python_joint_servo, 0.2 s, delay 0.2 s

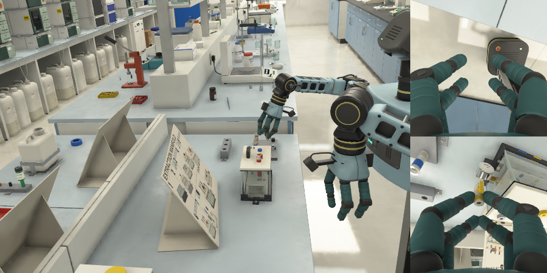R joints 111 118 -101 131 -97 78 100, 362 -443 171, 42 2 -91, -6 100 0, 6, tips 18 -11 130, 19 12 130, -19 5 128, -19 -5 128. L joints 136 73 -107 110 -67 111 -50, 382 332 318, 0 0 -100, 0 -100 0, 30, tips 19 23 131, 19 -23 131, -19 -23 131, -19 23 131. Torso joints 640. Base. Camera 720 1002 798, -7 -92 -39, -99 11 -7
right.servo_j([1.945, 2.063, -1.759, 2.292, -1.687, 1.370, 1.749])
right.gripper.move(0.006)
right.move_thumb(0.018, -0.011, 0.130)
right.move_index(0.019, 0.012, 0.130)
right.move_middle(-0.019, 0.005, 0.128)
right.move_ring(-0.019, -0.005, 0.128)
left.servo_j([2.382, 1.275, -1.869, 1.929, -1.176, 1.938, -0.877])
left.gripper.move(0.030)
left.move_thumb(0.019, 0.023, 0.131)
left.move_index(0.019, -0.023, 0.131)
left.move_middle(-0.019, -0.023, 0.131)
left.move_ring(-0.019, 0.023, 0.131)
torso.move(0.640)
base.move(0.000, 0.000, 0.000)

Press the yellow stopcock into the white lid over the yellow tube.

right.servo_j([1.919, 1.728, -1.734, 2.360, -1.718, 1.368, 2.158])
right.gripper.move(0.000)
right.move_thumb(0.019, 0.007, 0.120)
right.move_index(0.019, -0.017, 0.113)
right.move_middle(-0.019, -0.017, 0.113)
right.move_ring(-0.019, 0.018, 0.113)
left.servo_j([2.382, 1.276, -1.868, 1.929, -1.175, 1.938, -0.877])
